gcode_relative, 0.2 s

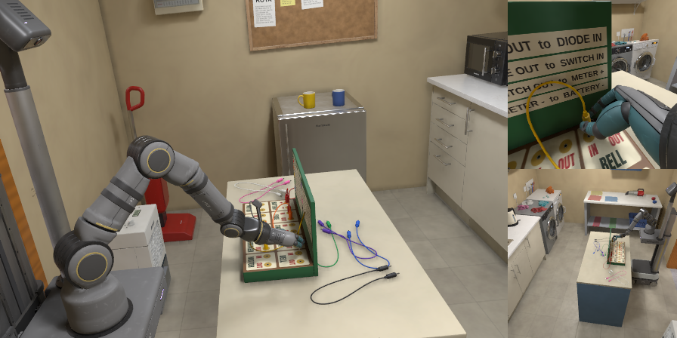R 552 278 83, 49 60 -63, 77 -64 0, 4, tips 13 27 104, 13 48 105, 5 38 53. Base. Camera 461 -809 756, -2 93 -37, 100 -2 -9

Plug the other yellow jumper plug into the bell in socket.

G91 G1 X-0.8 Y0.8 Z-4.8 A0.3 B0.1 C0.0 S0.0
